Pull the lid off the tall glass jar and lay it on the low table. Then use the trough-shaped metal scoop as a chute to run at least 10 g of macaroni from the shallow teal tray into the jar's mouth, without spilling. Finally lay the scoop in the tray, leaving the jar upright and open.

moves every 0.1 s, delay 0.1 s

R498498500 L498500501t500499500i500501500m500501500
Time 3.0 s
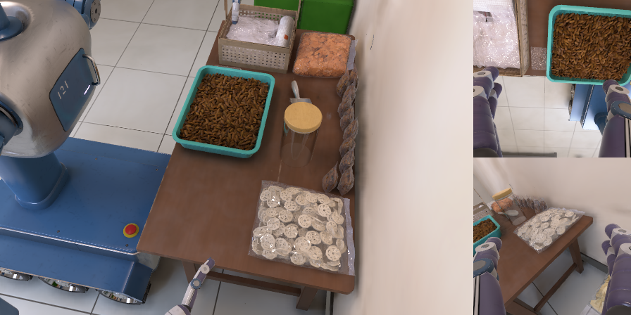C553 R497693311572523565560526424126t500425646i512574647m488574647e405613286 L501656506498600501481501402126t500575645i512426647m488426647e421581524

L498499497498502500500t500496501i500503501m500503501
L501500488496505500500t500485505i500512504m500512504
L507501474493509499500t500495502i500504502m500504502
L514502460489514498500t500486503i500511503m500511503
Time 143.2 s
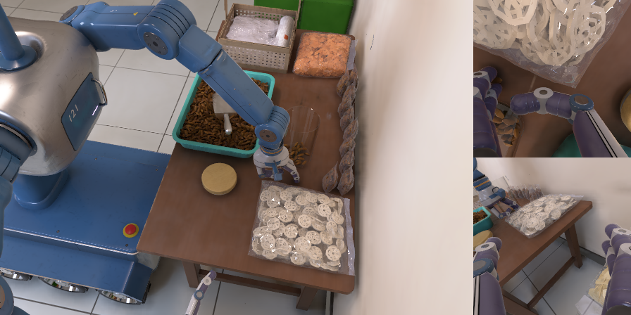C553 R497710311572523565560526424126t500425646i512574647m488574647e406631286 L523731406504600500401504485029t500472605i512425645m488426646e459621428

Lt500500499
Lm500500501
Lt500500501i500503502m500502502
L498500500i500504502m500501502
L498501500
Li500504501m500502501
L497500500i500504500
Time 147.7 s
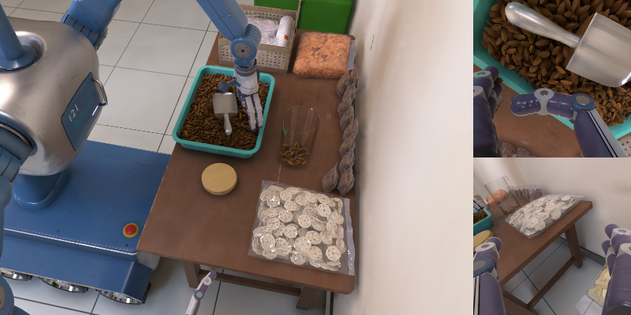C553 R497710311572523565560526424126t500425646i512574647m488574647e406631287 L504711458500600498458502591029t500473604i512426646m488426646e449591470

L498509529502513500500
L499513519502508500500
L499515511502504500500
L499512507501502500500
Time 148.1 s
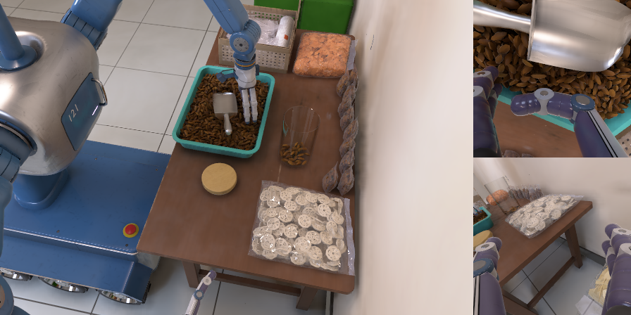C553 R497710311572523565560526424126t500425646i512574647m488574647e406631287 L504716468500600499474501597029t500473604i512426646m488426646e450594484

L499507505
hold
hold
L498499501
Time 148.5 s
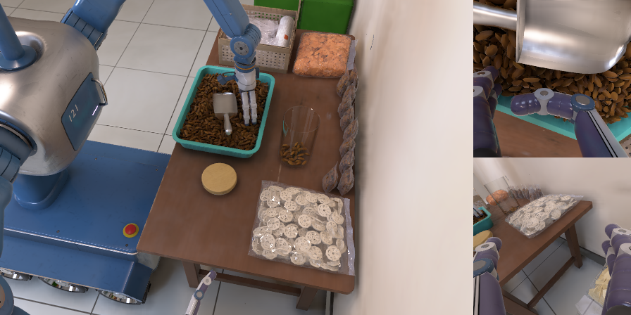C553 R497710311572523565560526424126t500425646i512574647m488574647e406631286 L504719469500600499475500597029t500473604i512426646m488426646e453597485

hold
hold
hold
hold
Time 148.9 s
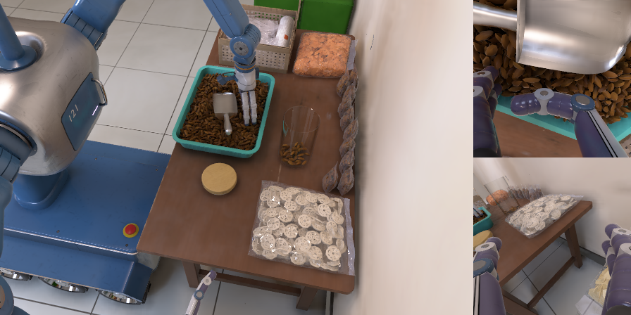C553 R497710311572523565560526424126t500425646i512574647m488574647e406631286 L504719469500600500475500597029t500473604i512426646m488426646e452597485

hold
hold
hold
hold
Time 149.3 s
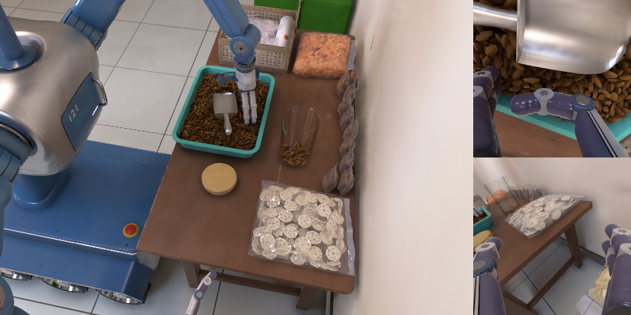C553 R497710311572523565560526424126t500425646i512574647m488574647e406631286 L504719469500600500475500597029t500473604i512426646m488426646e452597485

hold
hold
hold
hold
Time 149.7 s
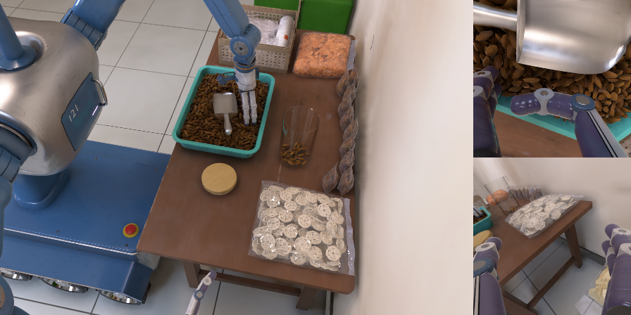C553 R497710311572523565560526424126t500425646i512574647m488574647e406631286 L504719469500600500475500597029t500473604i512426646m488426646e452597485

hold
hold
hold
hold
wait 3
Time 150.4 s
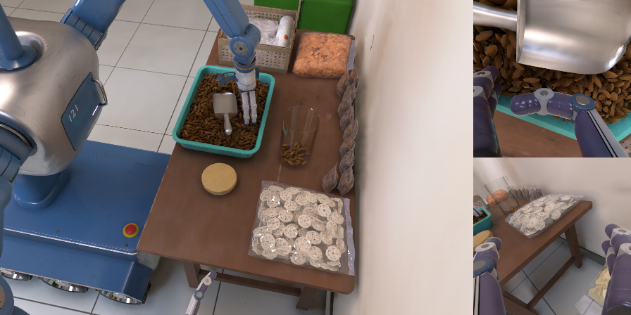C553 R497710311572523565560526424126t500425646i512574647m488574647e406631286 L504719469500600500475500597029t500473604i512426646m488426646e452597485

hold
hold
hold
hold
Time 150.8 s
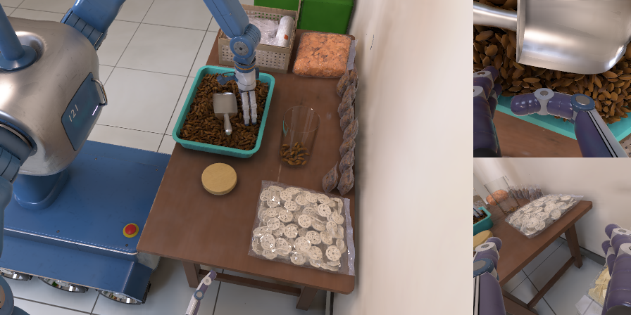C553 R497710311572523565560526424126t500425646i512574647m488574647e406631286 L504719469500600500475500597029t500473604i512426646m488426646e452597485

hold
hold
hold
hold
hold
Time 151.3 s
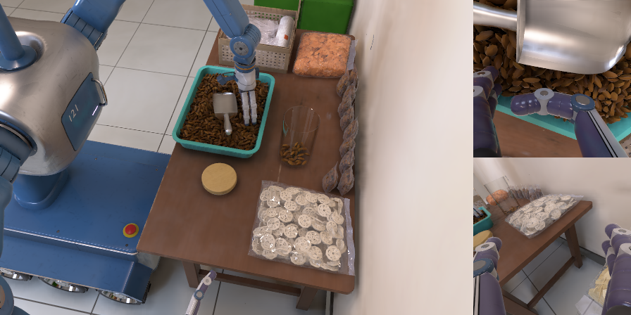C553 R497710311572523565560526424126t500425646i512574647m488574647e406631286 L504719469500600500475500597029t500473604i512426646m488426646e452597485

hold
hold
hold
hold
